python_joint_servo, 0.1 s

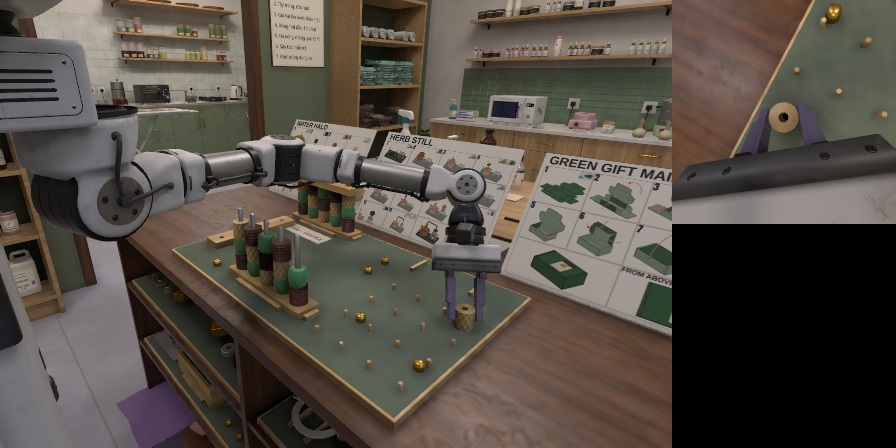R joints -19 88 95 82 62 78 80, 698 -296 42, -37 -32 -87, -65 76 0, 34. Torso joints 605. Base. Camera 137 -560 431, 64 68 -36, 73 -69 1
arm.servo_j([-0.327, 1.540, 1.661, 1.439, 1.078, 1.364, 1.402])
arm.gripper.move(0.034)
torso.move(0.605)
base.move(0.000, 0.000, 0.000)

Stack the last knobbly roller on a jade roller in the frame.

arm.servo_j([-0.330, 1.546, 1.656, 1.443, 1.073, 1.368, 1.397])
arm.gripper.move(0.022)
